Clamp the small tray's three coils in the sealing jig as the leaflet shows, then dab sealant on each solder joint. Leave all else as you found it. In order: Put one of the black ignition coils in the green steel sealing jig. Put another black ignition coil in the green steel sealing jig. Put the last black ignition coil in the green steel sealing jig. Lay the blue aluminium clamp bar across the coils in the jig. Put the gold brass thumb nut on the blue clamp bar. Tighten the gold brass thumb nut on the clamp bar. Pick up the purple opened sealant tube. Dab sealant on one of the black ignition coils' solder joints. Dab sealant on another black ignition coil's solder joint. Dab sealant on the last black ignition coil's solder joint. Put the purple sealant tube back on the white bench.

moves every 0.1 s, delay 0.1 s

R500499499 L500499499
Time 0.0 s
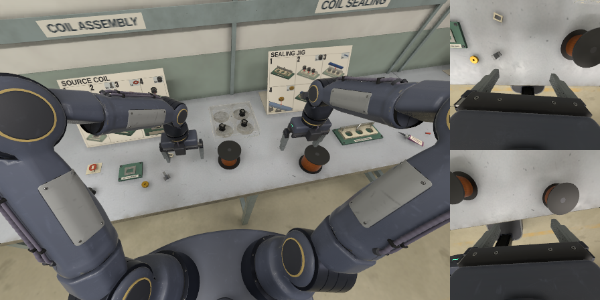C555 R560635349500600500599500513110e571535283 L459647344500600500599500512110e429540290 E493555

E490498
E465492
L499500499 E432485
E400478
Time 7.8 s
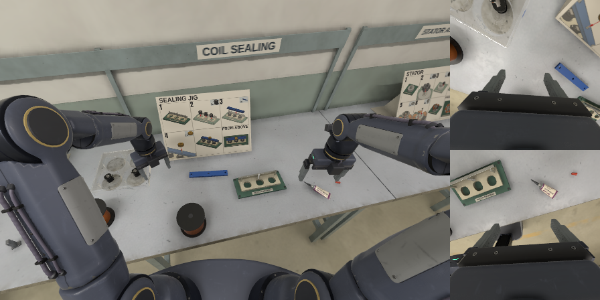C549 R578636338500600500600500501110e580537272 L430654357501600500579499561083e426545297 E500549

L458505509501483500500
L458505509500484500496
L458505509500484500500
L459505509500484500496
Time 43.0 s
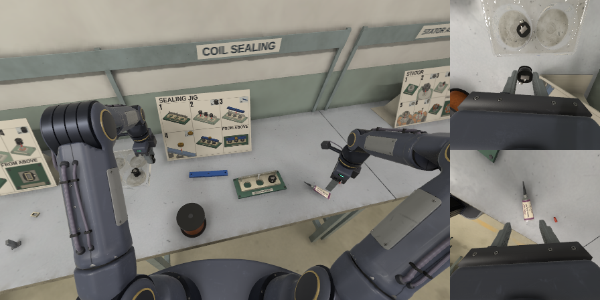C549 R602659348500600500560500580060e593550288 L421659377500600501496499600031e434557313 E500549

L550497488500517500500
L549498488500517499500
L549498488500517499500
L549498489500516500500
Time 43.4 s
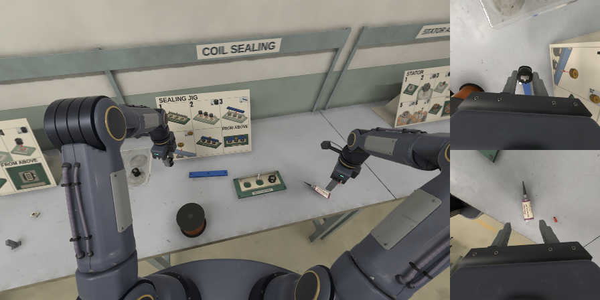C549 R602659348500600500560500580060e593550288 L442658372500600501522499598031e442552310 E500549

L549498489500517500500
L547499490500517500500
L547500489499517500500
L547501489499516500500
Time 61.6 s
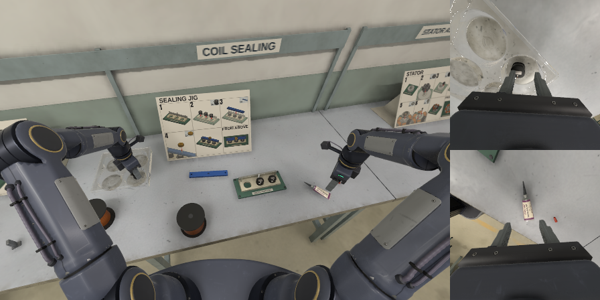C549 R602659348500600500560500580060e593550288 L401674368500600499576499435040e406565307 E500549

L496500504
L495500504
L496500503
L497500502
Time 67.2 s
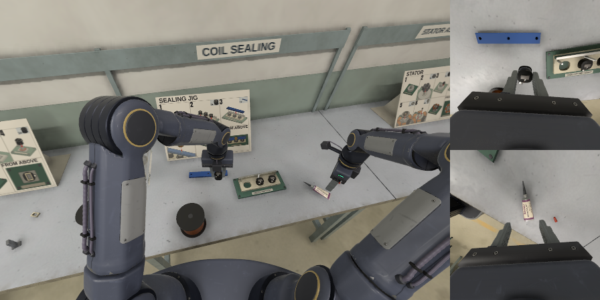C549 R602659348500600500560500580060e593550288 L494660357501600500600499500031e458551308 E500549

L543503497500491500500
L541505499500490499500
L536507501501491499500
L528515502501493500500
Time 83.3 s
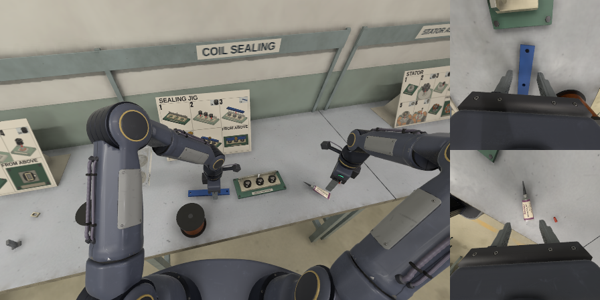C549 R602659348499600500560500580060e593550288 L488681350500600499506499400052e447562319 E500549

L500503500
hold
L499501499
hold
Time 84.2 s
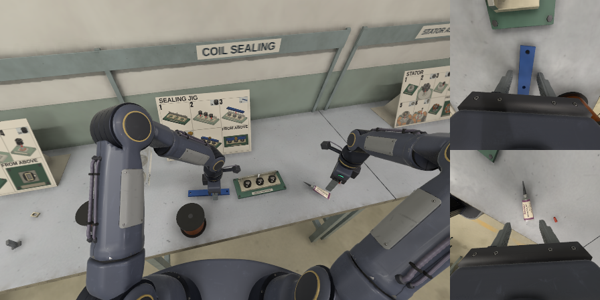C549 R602659348499600500560500580060e593550288 L488682350500600499506499400052e447563320 E500549

hold
hold
L500500499500500500493
hold
L499499499500500500493
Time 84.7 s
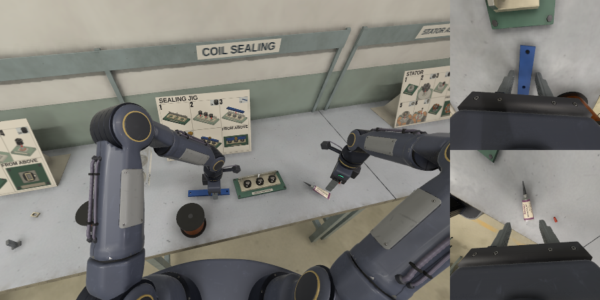C549 R602659348499600500560500580060e593550288 L488682350500600499506499400044e447563320 E500549

hold
L499499499500500500492
hold
hold
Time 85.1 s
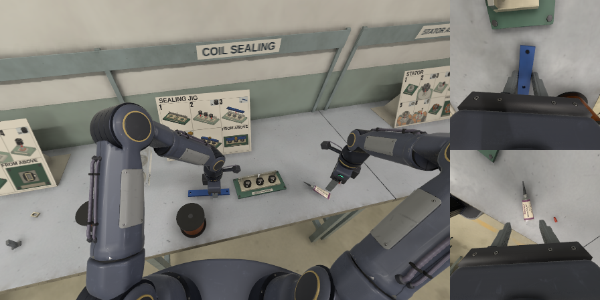C549 R602659348499600500560500580060e593550288 L488682350500600499506499400029e447563320 E500549

hold
L500500500500500500493
hold
L499500499500500500493
hold
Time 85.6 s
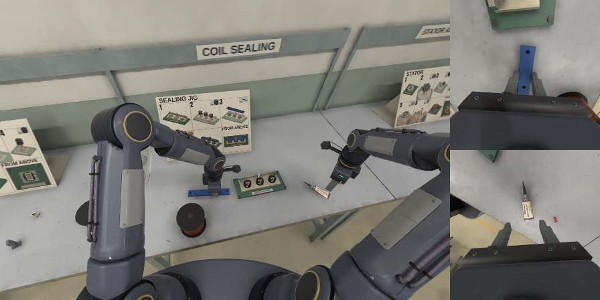C549 R602659348499600500560500580060e593550288 L489682350500600499506499400026e448564320 E500549

L499500499500500500493
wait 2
L499491499
L499480499
L503467500
L507461502500499500500
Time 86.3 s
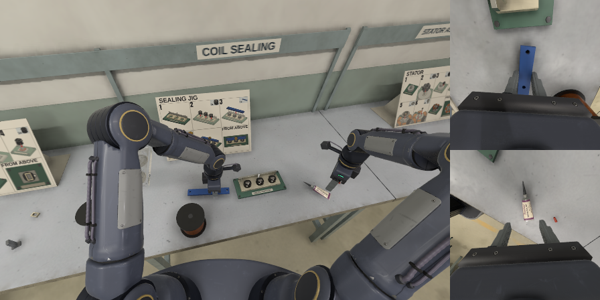C549 R602659348499600500560500580060e593550288 L488679350500600499506499400026e446561319 E500549

L512466504
L516477505500498500500
L522487506500497500500
L527493507500497500500
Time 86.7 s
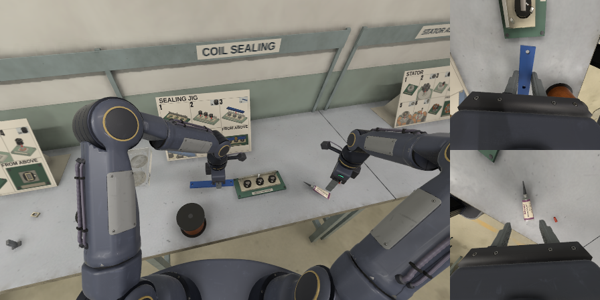C549 R602659348499600500560500580060e593550288 L493665352500600499508499400026e446556314 E500549

L532496508501497500500
L535496510501497500500
L539496511501497499500e525516510
L541497511500496499500
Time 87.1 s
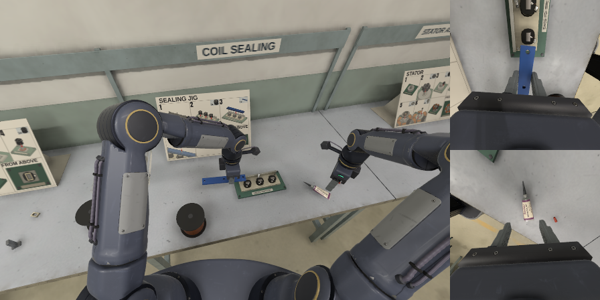C549 R602659348500600500560500580060e593550288 L507663356500600499512499401026e455559317 E500549

L541497512500496500500
L543496513500497500500
L540497512501497500500
L537499511501497499500
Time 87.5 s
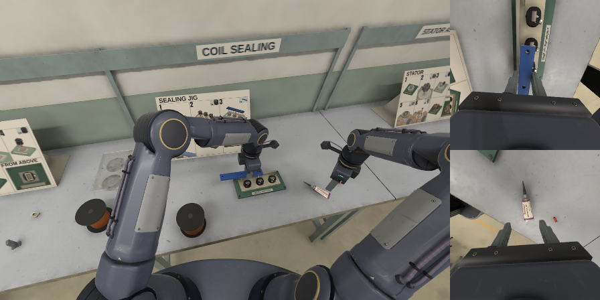C549 R602659348500600500560500580060e593550288 L525662361500600499517499402026e468567320 E500549

L532503509
L525506507500498500500
L519508505
L512508503
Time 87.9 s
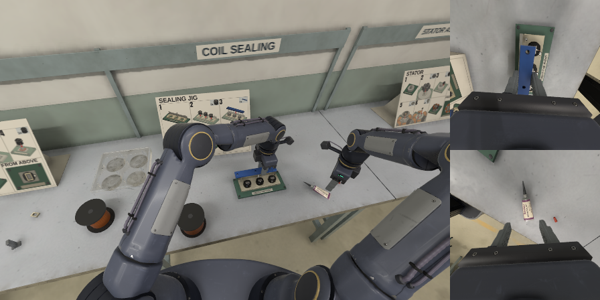C549 R602659348500600500560500580060e592550288 L539664366500600499521499402026e480577321 E500549

L505504501
hold
hold
hold
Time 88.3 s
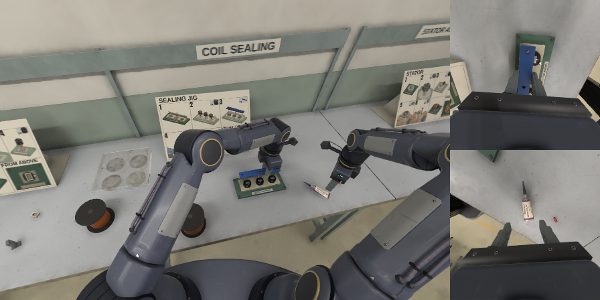C549 R601659348499600500560500580060e592550288 L542666367500600499521499402026e483580321 E500549

L499499499
hold
L499500499
hold
L499501499
L499501499500499500500
hold
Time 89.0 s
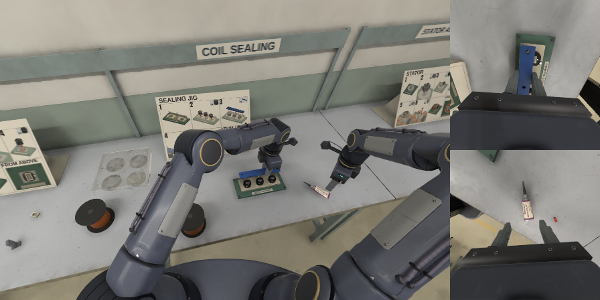C549 R601659348499600500560500580060e592550288 L542666367500600499521499402026e483581321 E500549

L498500499
hold
L499500500
L499500500
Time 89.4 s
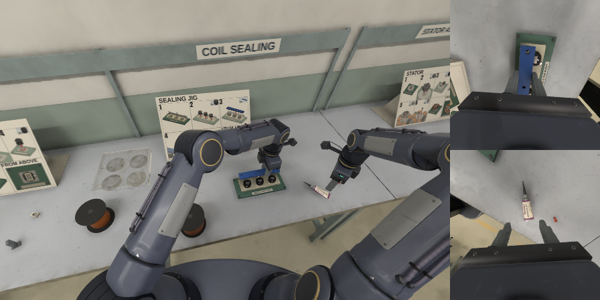C549 R601659348499600500560500580060e592550288 L542667367500600499522499403026e483581321 E500549

L499501499
hold
L499500498
L499500498
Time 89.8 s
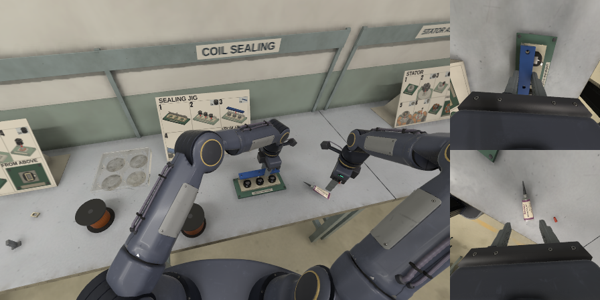C549 R601659348499600500560500580060e592550288 L542668367500600499522499402026e483581322 E500549

L499500499
L499501499
hold
L499501499
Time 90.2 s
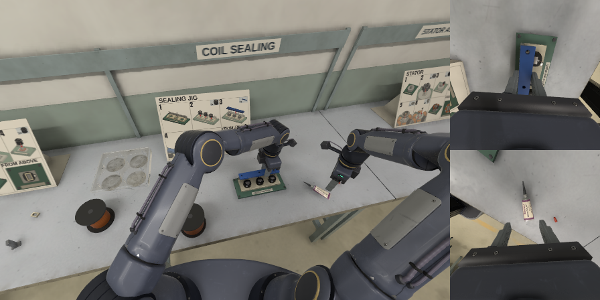C549 R602659348499600500560500580060e592550288 L542668367500600499522499402026e484582322 E500549

hold
L499501499
hold
L499500498
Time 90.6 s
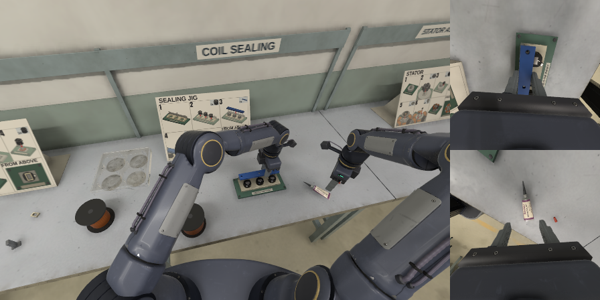C549 R601659348499600500560500580060e592550288 L542669367500600499522499402026e484582322 E500549

hold
L499500499
hold
L499501499
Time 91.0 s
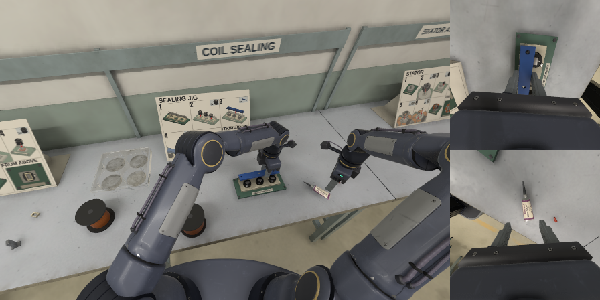C549 R602659348499600500560500580060e592550288 L542670367500600499522499402026e484582322 E500549

hold
L499500499
hold
L498500499
L498500499
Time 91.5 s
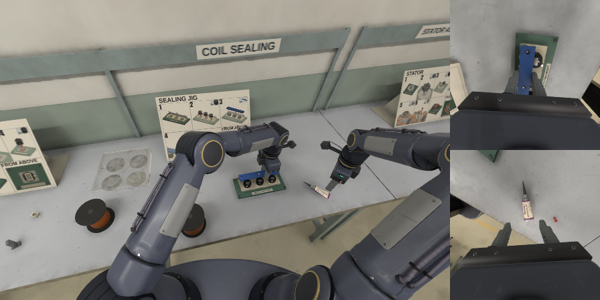C549 R602659348499600500560500580060e592550288 L542670367500600499522499402026e484583322 E500549

L498500499
L499500499
L499501499
hold
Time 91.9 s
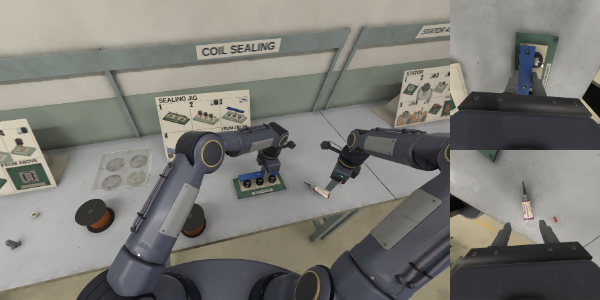C549 R601659348499600500560500580060e592550288 L542671367500600499522499402026e484583322 E500549

L499500499
L499501499
hold
L499500499
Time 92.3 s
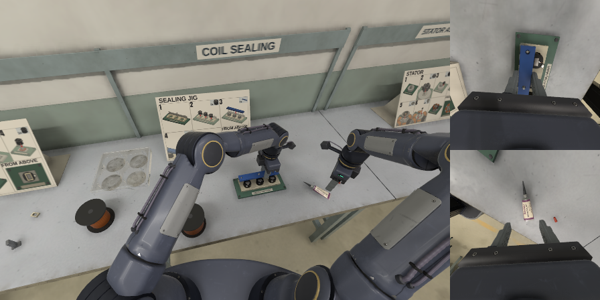C549 R601659348499600500560500580060e592550288 L542672367500600499522499402026e484583322 E500549

L499500499
L499501499
hold
L499500499
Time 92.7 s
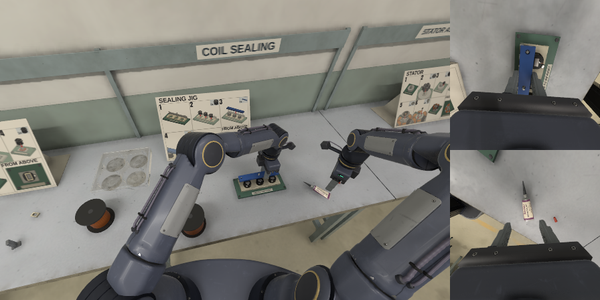C549 R601659348499600500560500580060e592550288 L542672367500600499522499402026e484584322 E500549

L499500499
hold
L499500499
L499501499
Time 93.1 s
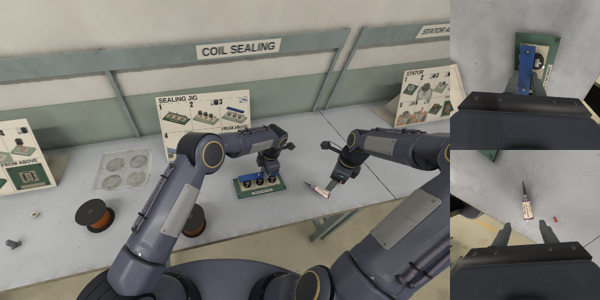C549 R601659348499600500560500580060e592550288 L542673367500600499522499402026e484584322 E500549

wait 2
L499501498
L499502499
L499499499
hold
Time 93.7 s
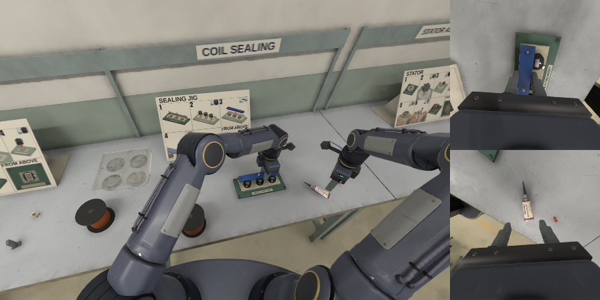C549 R602659348499600500560500580060e592550288 L542673367500600499522499402026e484584322 E500549

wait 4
L499499498500500500508
hold
L499499499500500500514
hold
hold
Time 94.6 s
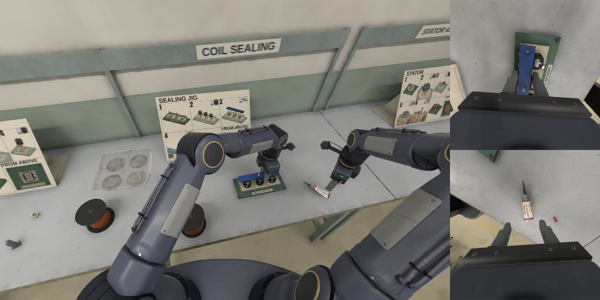C549 R601659348499600500560500580060e592550288 L542673367500600499522499402032e484584322 E500549

hold
L499487499
L497475498500499500500
L485465493501496500500
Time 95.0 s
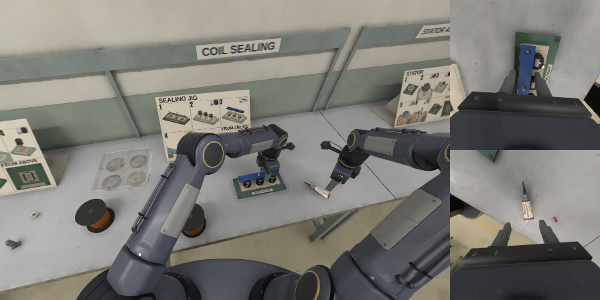C549 R602659348499600500560500580060e592550288 L542672367500600499522499402040e484583322 E500549

L470465488500493500505
L459473486500490499500
L455486485500489500500
L451491484500488500500
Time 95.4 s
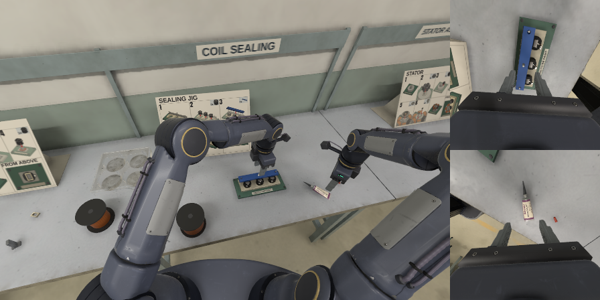C549 R601659348499600500560500580060e592550288 L532659363501600500531499405040e474569319 E500549

L452492485499488500497
L449492485499488500500
L448494485500489500500
L447495484500489500508
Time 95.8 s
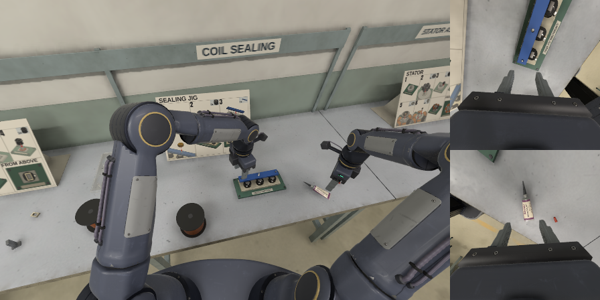C549 R602659348499600500560500580060e592550288 L511655357501600499547499412045e459556314 E500549

L446496484499488501500
L444496484499488501500
L444497484500489500500
L445497484500489500500
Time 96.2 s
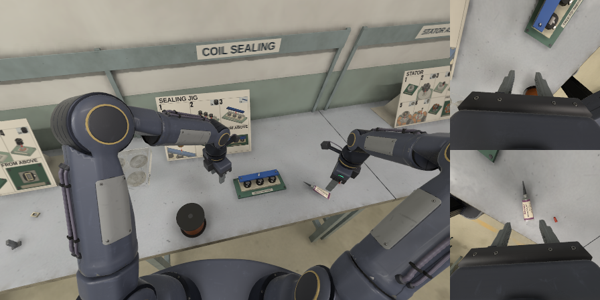C549 R602659348499600500560500580060e593550288 L489654351501600499561499421043e445548305 E500549

L445498483500488500500
L446499484500488500500
L447499485500489500500
L448499485500489501500
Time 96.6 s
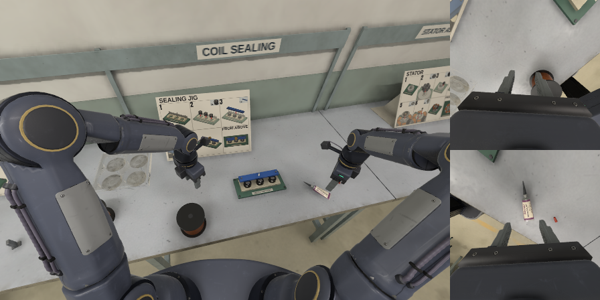C549 R602659348499600500560500580060e593550289 L466653344501600500574499433043e432542295 E500549

L448499483499489501500
L449499483499489500500
L448500483500489500500
L449499484500489500500
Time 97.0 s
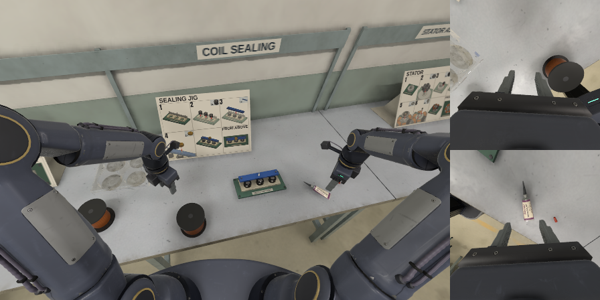C549 R602659348499600500560500580060e593550289 L444653338501600500584499445043e423539285 E500549

L449498484500489500500
L450499485500489501500
L449500484500489501500
L450500483500490500500
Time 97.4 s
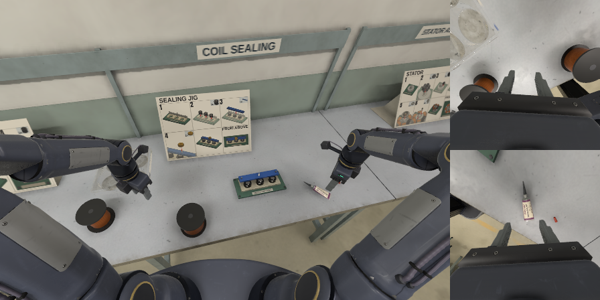C549 R602659348499600500560500580060e593550289 L423653331501600500592499460043e418538276 E500549

L450499482500490500500
L450498482500489501500
L450498482500489501500
L450498481500489500500
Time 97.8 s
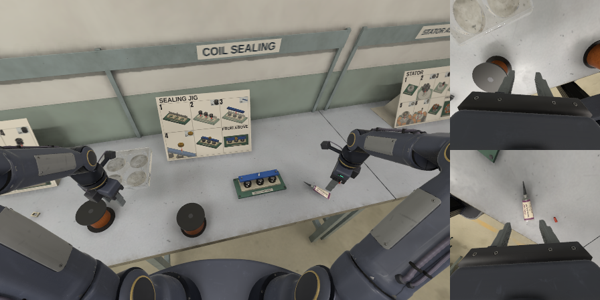C549 R602659348500600500560500580060e593550289 L404653325501600500596499472043e415538271 E500549

L450499481500489500500
L450500482500489500500
L450501482500489500500
L449501482500490501500
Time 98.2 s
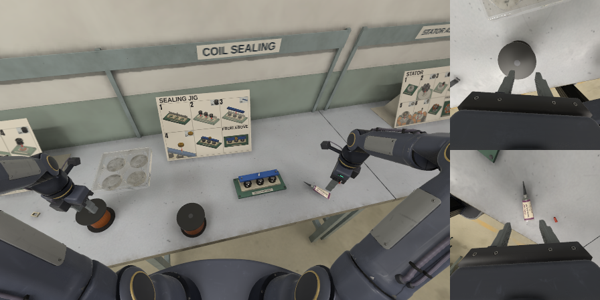C549 R602659348500600500560500580060e593550289 L383652318501600500599499488043e411539269 E500549

L450501482500490501500
L447501481500490500500
L447502482500490500500
L447502482500490501500
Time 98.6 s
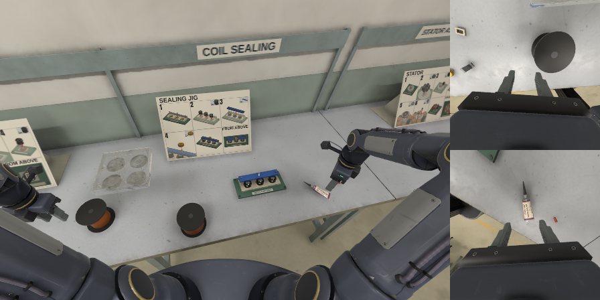C549 R602659348500600500560500580060e593550289 L358653309501600500600499505043e405543272 E500549

L447503483500490501500
L446503482500490500500
L448504482500491500500
L449505482500491501500
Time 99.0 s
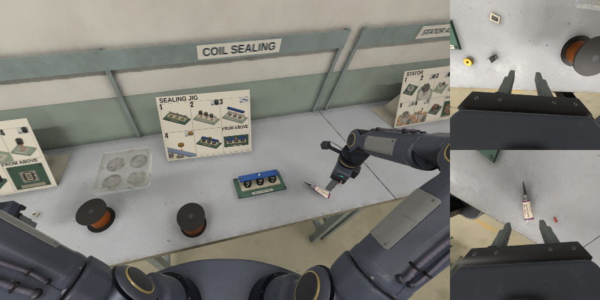C549 R602659348500600500560500580060e593550289 L336654302501600500598499520043e395552276 E500549

L451506483500490501500
L454507484500490501500
L455508484500490501500
L457513485500491500500
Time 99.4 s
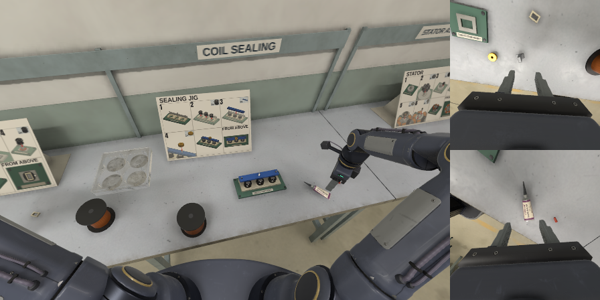C549 R602659348500600500560500580060e593550289 L315657295501600500594499534043e384565277 E500549

L460519487500493500500
L465526489501494501500
L472528491501496501500
L480525492500497501500
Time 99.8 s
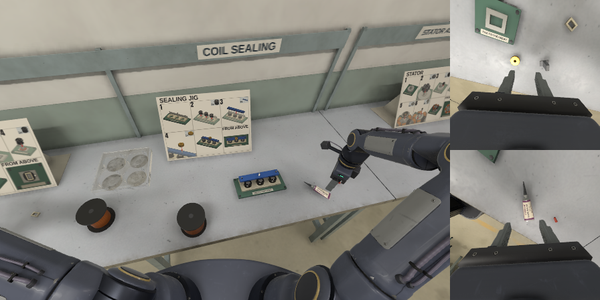C549 R605661349500600500560500580060e596552289 L301667291502600500590498544043e375588277 E500549

L487518495500498501500
L493509497
hold
hold
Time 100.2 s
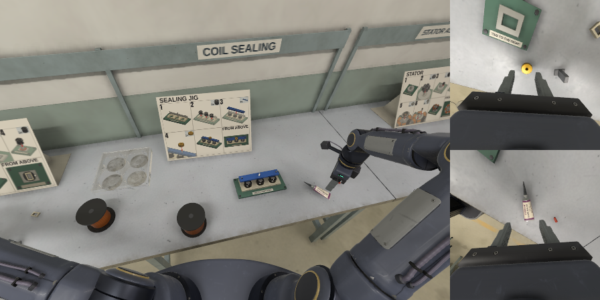C549 R605661349500600500560500580060e596552289 L294676289501600500589499546043e370604274 E500549

hold
hold
hold
L502498500
L503498500
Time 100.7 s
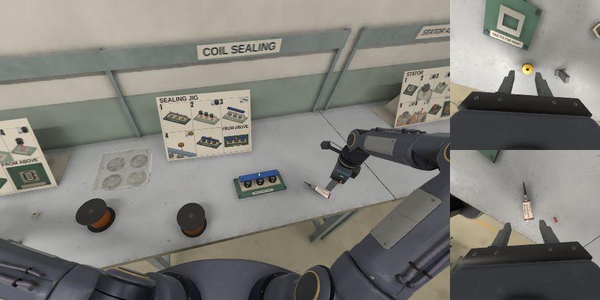C549 R605661349500600500560500580060e596552290 L294676289501600501589499546043e370604274 E500549

hold
hold
hold
L500501500
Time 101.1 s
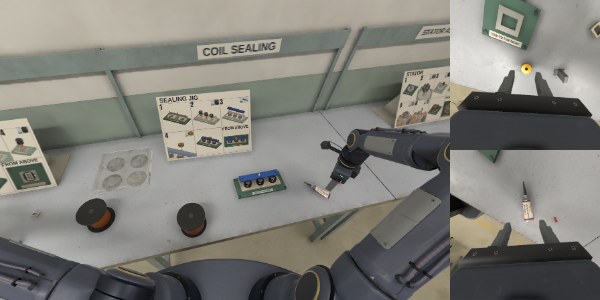C549 R605661349500600500560500580060e596552290 L295675289501600501589499546043e370603274 E500549

L501503501
L501506502
L501506503
L502508502
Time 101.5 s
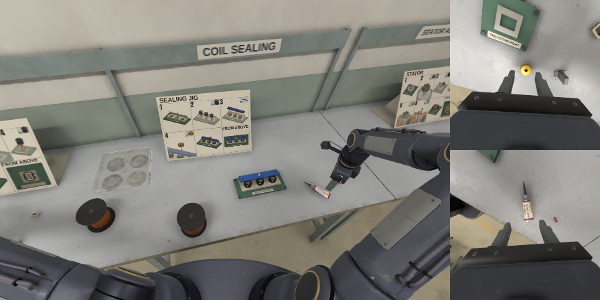C549 R605661349500600500560500580060e596552290 L295677290501600501589499546043e370604274 E500549

L502507501
L502508500
L501508499
L501507499
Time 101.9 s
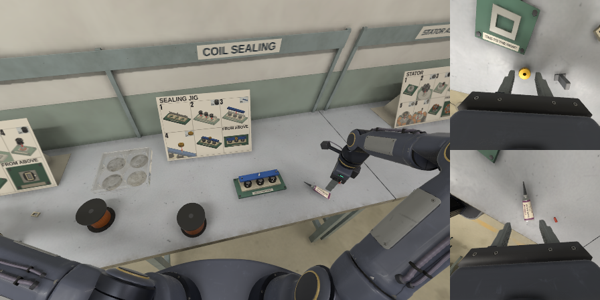C549 R605661349500600500560500580060e596552289 L295681291501600500589499546043e370606275 E500549

L501505499
L501504499
L501503499
hold
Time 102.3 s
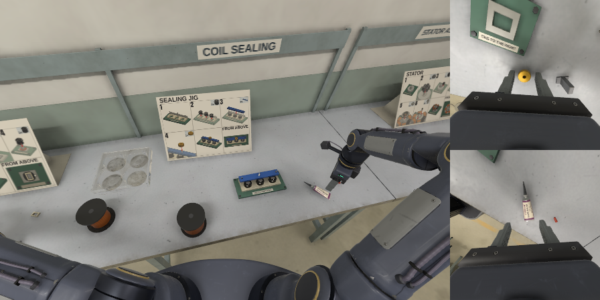C549 R605661349500600500560500580060e596552290 L295684291501600501589499546043e370608275 E500549

hold
hold
L501499499500500500495
hold
L500498499
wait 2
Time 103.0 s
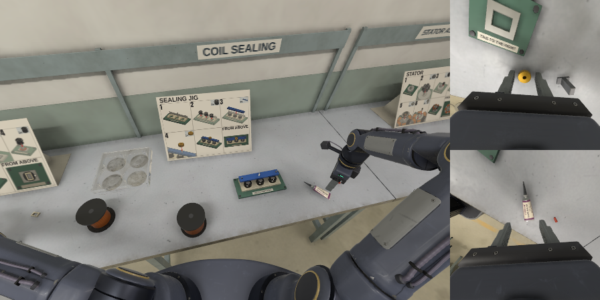C549 R605661349500600500560500580060e596552290 L295684291501600500589499546042e370608275 E500549

L501499500500500500495
hold
L501499499500500500495
hold
